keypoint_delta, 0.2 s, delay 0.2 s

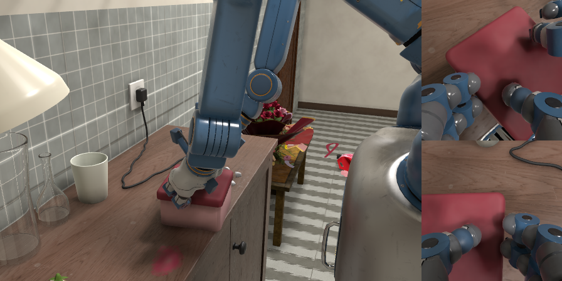R -23 358 837, -64 77 -4, 19 21 96, 20, tips 0 -22 115, 15 20 117, -16 20 117. L -38 365 712, -20 75 63, 78 -27 57, 20, tips 0 22 116, 15 -20 117, -15 -21 118. Camera 1263, 0 35 94, 100 0 0

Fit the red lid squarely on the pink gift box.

R496512505506503493504505484t500500500i500500500m499491496 L495503510503509490511507494t500500500i500500499m504508497
